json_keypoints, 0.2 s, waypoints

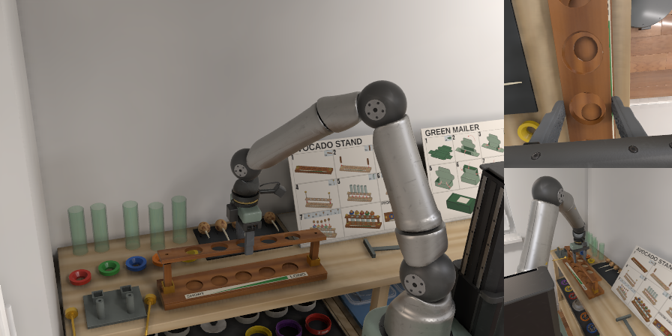R 341 -340 128, -1 0 -100, 0 100 0, 58. Base. Camera 765 865 985, -30 -84 -45, -95 33 3
{"arm": {"points": [341.9, -339.6, 247.9, 341.2, -379.0, 128.1, 341.3, -301.0, 127.8]}, "base": [0.0, 0.0, 0.000]}

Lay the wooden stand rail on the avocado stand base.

{"arm": {"points": [341.4, -338.8, 243.5, 341.5, -372.7, 123.5, 341.3, -304.8, 123.5]}, "base": [-0.1, 0.0, 0.000]}
